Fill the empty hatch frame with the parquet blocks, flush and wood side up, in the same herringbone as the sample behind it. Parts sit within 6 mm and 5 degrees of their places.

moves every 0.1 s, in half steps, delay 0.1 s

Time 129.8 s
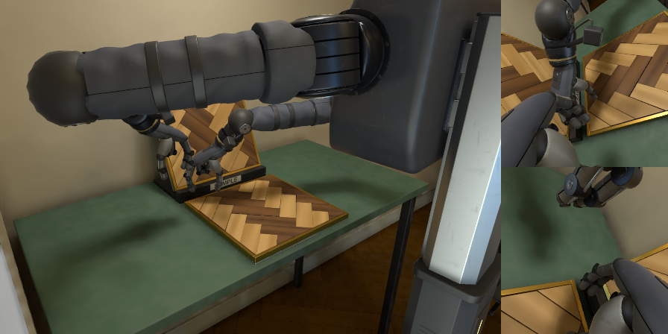C523 R470619490500600500400500507057t515511624i524583626m506583626r490541562l478540556e568565512 L453593459501600500442500418058t515490625i524417625m506416626r490459566l479461560e443524365

R591490549499478499500r500500502
R591486546499480499500r500500502e588472552
R590472547499480499500l501500502e588460552
R590462547499478499500r500499501e588454546
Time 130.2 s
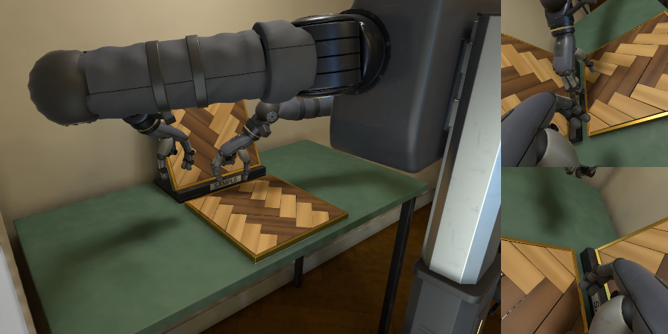C523 R489615500500600500400500492057t515511624i524583626m506583626r490541565l478539558e588561524 L453593459500600500442500418058t515490625i524417625m506416626r490459566l479461560e443524365

R590460547500478500500e591452537
R590460547500480500500
R590460547499480499500
R590460547499480499500
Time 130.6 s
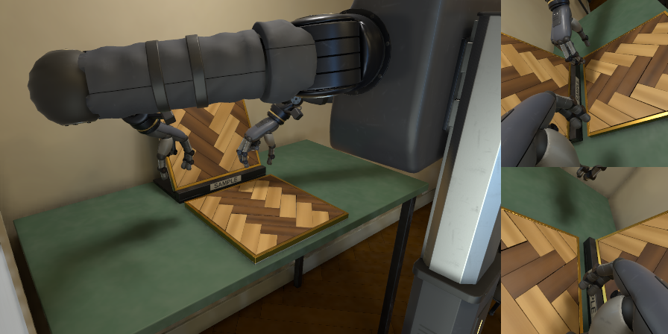C523 R509607510500600501403500477058t515511624i524583626m506583626r490540566l479539559e607551532 L454593459500600500442500418058t515490625i524417625m506416626r490459566l479461560e443524365

R590460547499480499500
R590460547499478499500
R588460549500478500500
R588466549500480500500
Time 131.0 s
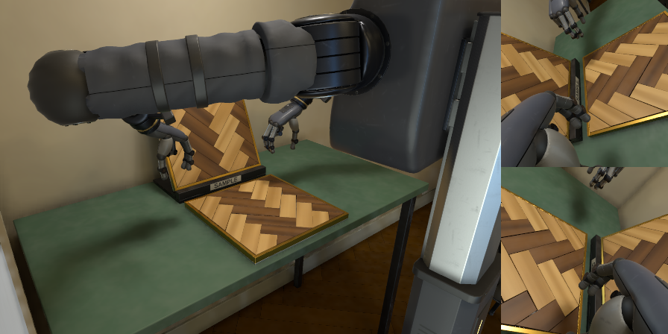C523 R528598520500600500408500462058t515511624i524583626m506583626r490540566l479539559e626541534 L454593459500600500442500418058t515490625i524417625m506416626r490459566l479461560e443524365

R585474546499480499500
R566482534500484497500
R540490521500490497500
R517496511
